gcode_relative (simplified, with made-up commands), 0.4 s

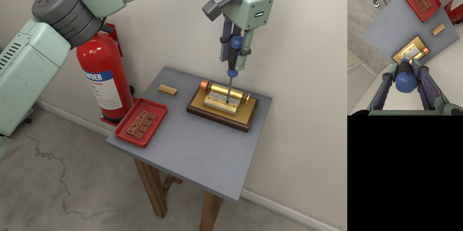R 551 -490 217, 0 0 -100, 90 44 0, 32. Base. Camera 116 -397 547, 62 8 -78, 7 -100 -5

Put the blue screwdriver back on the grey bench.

G91 G1 X-0.5 Y-0.2 Z0.6 A-0.1 B-0.1 C-1.2 S0.0
